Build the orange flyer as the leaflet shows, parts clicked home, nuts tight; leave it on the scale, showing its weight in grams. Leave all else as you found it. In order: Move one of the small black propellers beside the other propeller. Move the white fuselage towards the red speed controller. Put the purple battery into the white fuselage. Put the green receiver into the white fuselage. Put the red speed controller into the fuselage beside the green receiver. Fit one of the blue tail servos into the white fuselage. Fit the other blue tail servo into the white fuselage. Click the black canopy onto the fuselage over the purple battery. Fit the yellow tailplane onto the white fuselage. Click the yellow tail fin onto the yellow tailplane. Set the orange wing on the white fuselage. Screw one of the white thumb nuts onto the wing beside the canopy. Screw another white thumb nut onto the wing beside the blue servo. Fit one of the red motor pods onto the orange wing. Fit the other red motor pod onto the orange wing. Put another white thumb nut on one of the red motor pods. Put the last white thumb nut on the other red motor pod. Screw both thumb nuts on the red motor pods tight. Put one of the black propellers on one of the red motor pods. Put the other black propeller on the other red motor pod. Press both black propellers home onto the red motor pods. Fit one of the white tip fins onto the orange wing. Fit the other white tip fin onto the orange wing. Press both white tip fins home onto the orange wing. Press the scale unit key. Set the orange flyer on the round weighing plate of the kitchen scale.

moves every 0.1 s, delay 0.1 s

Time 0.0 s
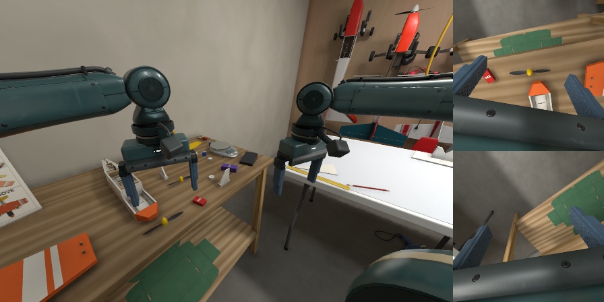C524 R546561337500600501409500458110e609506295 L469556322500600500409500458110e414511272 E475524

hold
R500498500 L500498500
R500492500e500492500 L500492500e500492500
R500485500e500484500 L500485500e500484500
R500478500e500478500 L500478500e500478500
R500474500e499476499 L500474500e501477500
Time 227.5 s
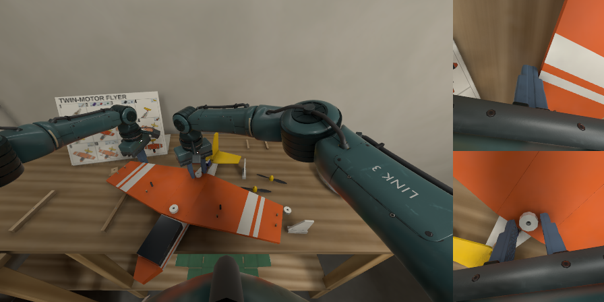C537 R476604353500600501421501439034e537533312 L417609372500600500485500401000e400541301 E500538

R499500499499437499500
R499500499499437499500e500502501
R500501499499438499500
R500500499499438499500e501503501
R500500499499437499500
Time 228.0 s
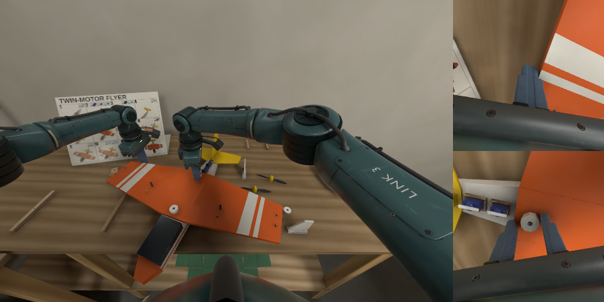C537 R475604352500600501520501402034e538535312 L417609372500600500485500401000e400541301 E500538

R500499499499437500500e503500501
R500500499499437500500
R501501500499446499485
R500501500500487499500
R500500500501533500500e500495499
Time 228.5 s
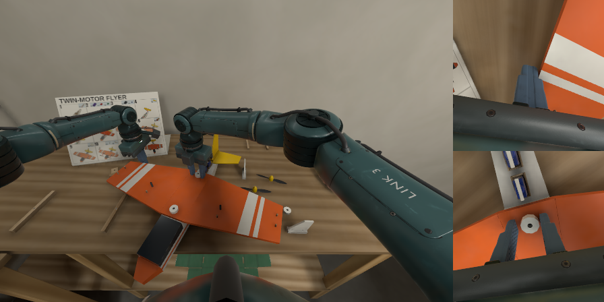C537 R476604352499600500594501465028e539537313 L417609372500600500485500401000e400541301 E500538

R500500500501557501500
R500500500501562501500
R500500500501563501493e500496499
R500500500501563501504
R500500500502563500500
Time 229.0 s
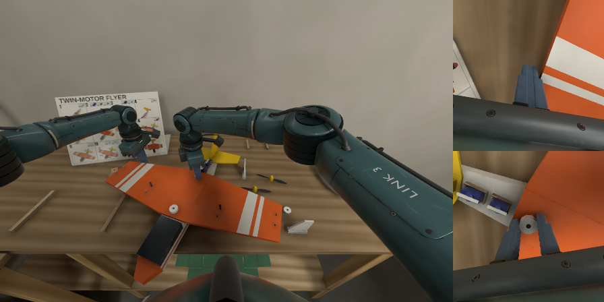C537 R476604352500600501520501402024e539535313 L417609372500600500485500401000e400541301 E500538

R500500500502563500500e496495499
R500500500502563500500
R500500501502562501500
R500500501502562501500e499495499
R501500500502563500500
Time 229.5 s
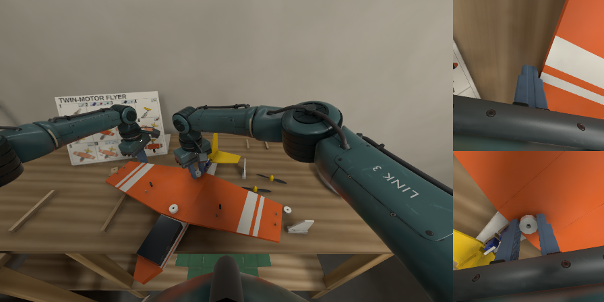C537 R476604352500600501421501439024e538533312 L417609372500600500485500401000e400541301 E500538

R501500500502563500500
R500500500501563500500e496495498
R500500501501562500500
R500500501501562500500
R500500500502563500500e498494498
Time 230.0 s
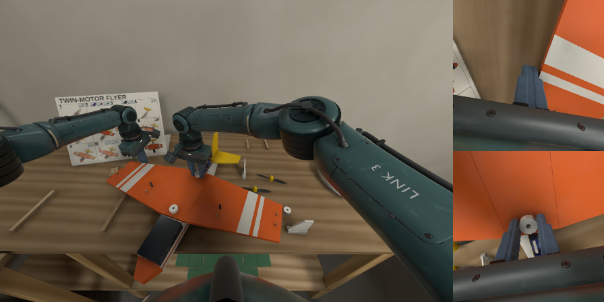C537 R476604352501600500411501545024e536531311 L417609372500600500485500401000e400541301 E500538

R500500500502563500500
R500500500501562500500
R500500500501554501510e499495499
R500500500501513501500
R500500500500468500500
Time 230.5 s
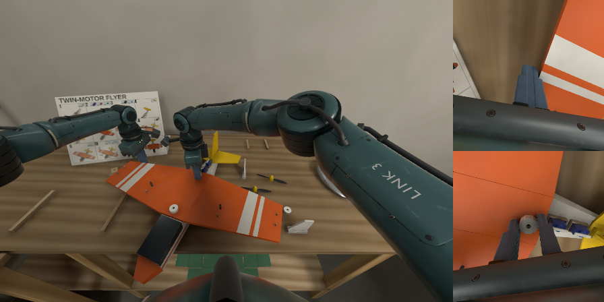C537 R476604352500600499491501600030e535529311 L417609372500600500485500401000e400541301 E500538

R500500500499443499500e500504501
R500500500499438499500
R500500500499437499500
R500501500499437499500e502504501
R500500500499438499500
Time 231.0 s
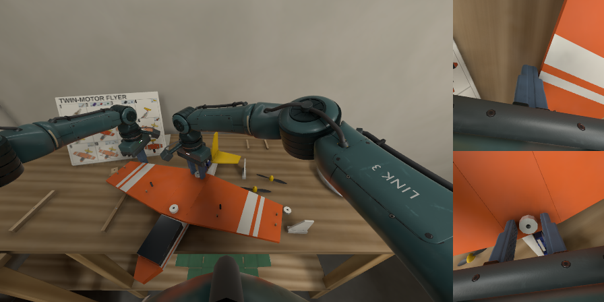C537 R476604352501600500411501545034e536531311 L417609372500600500485500401000e400541301 E500538

R500499500499438500500
R500500500498437500500e503504501
R500500501499437499500
R499500500499438499500
R500500500499438499500e503504501
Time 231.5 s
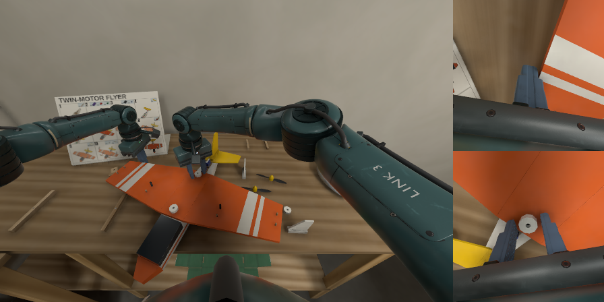C537 R475604352501600501421501439034e537533312 L417609372500600500485500401000e400541301 E500538

R501500500499438499500
R500500500499437499500e503501500
R499501499499437499500
R499500500499438500500e502502501
R500500500499438500500
